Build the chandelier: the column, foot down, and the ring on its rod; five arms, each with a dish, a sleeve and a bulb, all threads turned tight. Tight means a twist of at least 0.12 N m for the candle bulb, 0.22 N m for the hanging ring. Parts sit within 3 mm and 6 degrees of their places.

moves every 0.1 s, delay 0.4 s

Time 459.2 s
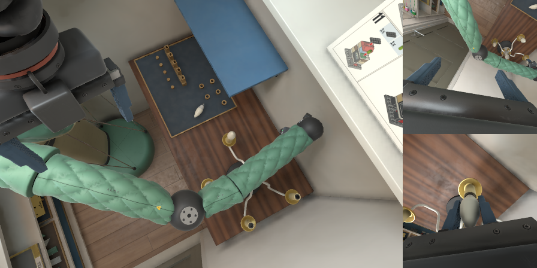C576 R597736298499600499587500450034e488670233 L462570264498596471577520561110e458555399

hold
hold
R499498501500477500500e505496514
R499498501500454500500
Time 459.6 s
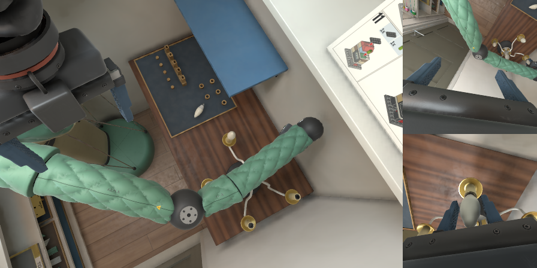C576 R597736298498600499579501439046e487671234 L462570264498596471577520561110e458555399

R498497500501447500500
R498498501501447501500e503497513
R498498501500446501500
R499497502500446500500
R499498501501447500500e506497514
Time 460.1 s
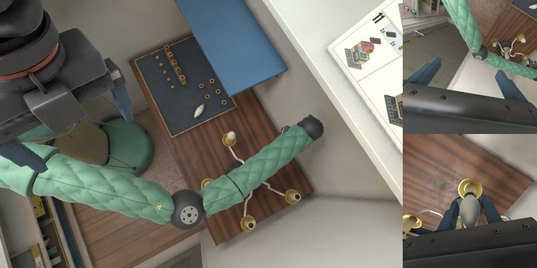C576 R597736298499600499599501489046e488669233 L463570264498596471577520561110e458555399

R498498501501446501500
R498498501500446501500
R498499501500446501500e505498516
R499497501501447501500
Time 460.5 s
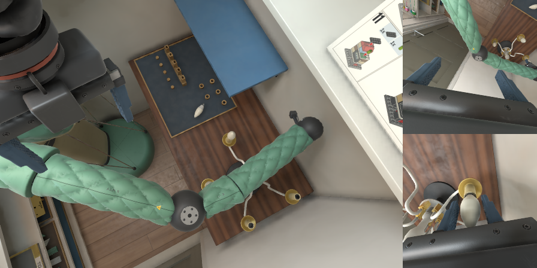C576 R597737298499600499575501566046e488666233 L462570264498596471577520561110e458555399

R499496501501447501500
R498498501501446500500e505500514
R498499501501446500500
R499498500500446500500
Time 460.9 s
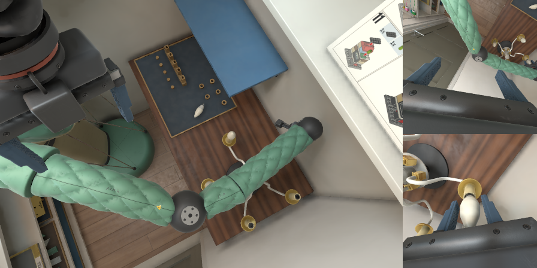C576 R597737298499600499513502599046e489664233 L462570264498596471577520561110e458555399

R498498501500445501500e505498516
R498498501500445501500
R498497501501446501500
R498498501501446501500
